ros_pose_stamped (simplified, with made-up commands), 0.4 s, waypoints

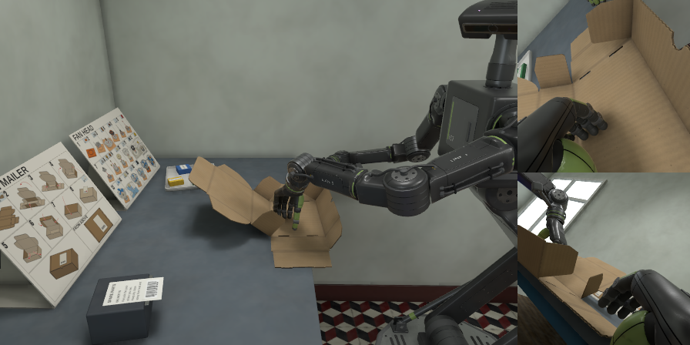R 479 -312 12, 55 59 -59, 41 42 81, 50, tips 16 15 125, 21 80 125, 4 79 126, -12 80 122, -28 82 109. L 567 15 21, 8 10 -99, -22 97 8, 69, tips 15 -5 125, 21 -88 125, 4 -89 125, -13 -90 122, -27 -91 109. Base. Camera 610 1115 605, 5 -93 -36, -100 -4 -2
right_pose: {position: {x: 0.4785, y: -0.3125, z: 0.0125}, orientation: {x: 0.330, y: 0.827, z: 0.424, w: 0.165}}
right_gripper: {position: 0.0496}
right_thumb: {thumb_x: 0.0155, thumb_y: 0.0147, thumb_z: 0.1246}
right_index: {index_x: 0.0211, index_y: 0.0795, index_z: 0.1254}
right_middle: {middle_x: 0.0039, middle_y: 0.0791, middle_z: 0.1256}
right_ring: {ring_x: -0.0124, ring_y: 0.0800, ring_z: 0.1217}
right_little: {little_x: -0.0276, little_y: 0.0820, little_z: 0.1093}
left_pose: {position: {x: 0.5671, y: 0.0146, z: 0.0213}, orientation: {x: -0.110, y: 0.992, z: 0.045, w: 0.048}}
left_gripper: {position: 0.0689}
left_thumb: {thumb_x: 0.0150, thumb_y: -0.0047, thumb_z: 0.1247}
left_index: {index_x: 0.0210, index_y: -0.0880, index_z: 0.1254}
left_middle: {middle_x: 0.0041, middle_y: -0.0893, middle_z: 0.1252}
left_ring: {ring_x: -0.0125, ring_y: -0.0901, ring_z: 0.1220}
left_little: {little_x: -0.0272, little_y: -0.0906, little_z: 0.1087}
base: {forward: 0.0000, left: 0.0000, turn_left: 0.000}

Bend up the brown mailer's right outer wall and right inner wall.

right_pose: {position: {x: 0.4783, y: -0.3101, z: 0.0127}, orientation: {x: 0.330, y: 0.828, z: 0.423, w: 0.163}}
right_gripper: {position: 0.0498}
right_thumb: {thumb_x: 0.0159, thumb_y: 0.0151, thumb_z: 0.1248}
right_index: {index_x: 0.0211, index_y: 0.0797, index_z: 0.1255}
right_little: {little_x: -0.0275, little_y: 0.0813, little_z: 0.1093}
left_pose: {position: {x: 0.5622, y: 0.0236, z: -0.0004}, orientation: {x: -0.107, y: 0.990, z: 0.078, w: 0.041}}
left_gripper: {position: 0.0535}
left_index: {index_x: 0.0231, index_y: -0.0795, index_z: 0.1264}
left_middle: {middle_x: 0.0041, middle_y: -0.0894, middle_z: 0.1252}
left_little: {little_x: -0.0274, little_y: -0.0920, little_z: 0.1086}
